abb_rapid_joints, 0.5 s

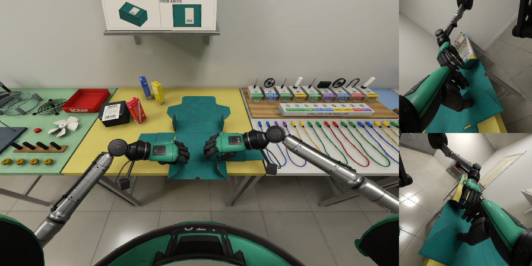R joints 21 53 -42 116 100 -48 -64, 355 -53 934, 9 40 -91, 1 92 40, 35, tips 15 18 125, 21 67 126, 4 68 125, -12 67 122, -28 69 109. L joints -4 35 -15 120 79 -63 -72, 351 75 909, 24 -34 -91, 1 94 -35, 32, tips 14 -19 126, 21 -67 126, 4 -67 126, -12 -67 122, -27 -69 109. Torso joints 340. Base. Head 0 48. Camera 96 0 1392, 64 0 -77, 0 -100 0
T_ROB_R: MoveAbsJ [21.0,53.1,-41.9,115.7,99.5,-48.4,-64.3], vmax, fine, tool0;
T_ROB_R: g_MoveTo 34.6;
T_ROB_R: Set_thumb [14.7,18.0,125.3];
T_ROB_R: Set_index [20.8,67.5,125.7];
T_ROB_R: Set_middle [4.1,67.6,125.4];
T_ROB_R: Set_ring [-12.2,67.3,121.8];
T_ROB_R: Set_little [-27.9,69.5,109.4];
T_ROB_L: MoveAbsJ [-3.9,34.7,-14.8,119.5,78.8,-63.1,-72.3], vmax, fine, tool0;
T_ROB_L: g_MoveTo 32.4;
T_ROB_L: Set_thumb [14.2,-19.3,125.6];
T_ROB_L: Set_index [20.8,-66.5,125.6];
T_ROB_L: Set_middle [4.3,-66.7,125.7];
T_ROB_L: Set_ring [-12.3,-67.1,121.7];
T_ROB_L: Set_little [-27.4,-69.0,109.5];
Set_torso [339.9];
Set_base [0.0,0.0,0.0];
Set_head [-0.1,48.1];

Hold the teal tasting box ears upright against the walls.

T_ROB_R: MoveAbsJ [44.0,44.0,-45.6,95.0,96.5,-70.8,-68.1], vmax, fine, tool0;
T_ROB_R: g_MoveTo 28.3;
T_ROB_R: Set_thumb [14.7,25.0,124.3];
T_ROB_R: Set_index [20.8,68.5,125.7];
T_ROB_R: Set_middle [4.1,68.6,125.5];
T_ROB_R: Set_ring [-12.2,68.3,121.8];
T_ROB_R: Set_little [-27.8,69.7,109.4];
T_ROB_L: MoveAbsJ [-14.2,41.4,-11.3,131.7,59.3,-53.9,-77.4], vmax, fine, tool0;
T_ROB_L: g_MoveTo 22.9;
T_ROB_L: Set_thumb [14.9,-27.8,124.4];
T_ROB_L: Set_index [20.8,-65.5,125.6];
T_ROB_L: Set_middle [4.3,-65.7,125.7];
T_ROB_L: Set_ring [-12.3,-66.2,121.7];
T_ROB_L: Set_little [-27.4,-68.0,109.5];
Set_base [-0.1,0.0,0.0];
